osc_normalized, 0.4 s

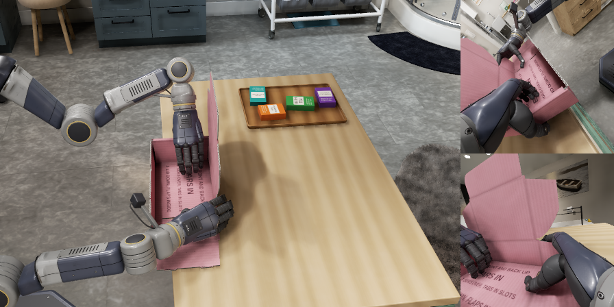R 613 -98 889, 30 81 -50, 90 -7 43, 65, tips 17 8 123, 20 87 125, 3 89 125, -12 90 122, -27 79 111. L 572 98 878, 5 3 -100, 3 100 3, 64, tips 16 -7 124, 21 -85 125, 4 -87 125, -12 -87 121, -27 -86 110. Base. Camera 524 -1054 1783, 12 79 -61, 99 -14 1

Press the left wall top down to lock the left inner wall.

[-0.004, -0.004, 0.071, 0.015, 0.205, 0.006, -1.00, -0.006, -0.075, -0.004, -0.003, 0.117, -0.007, 0.000, 0.080, 0.000, -0.001, 0.080, -0.006, -0.003, 0.092, -0.026, 0.003, 0.000, -0.002, 0.000, 0.000, 0.000, -0.36, 0.000, 0.000, 0.000, 0.007, -0.011, 0.004, 0.000, 0.000, 0.000, 0.000, 0.000, 0.000, 0.000, 0.000, 0.000, 0.000, 0.000, 0.000]
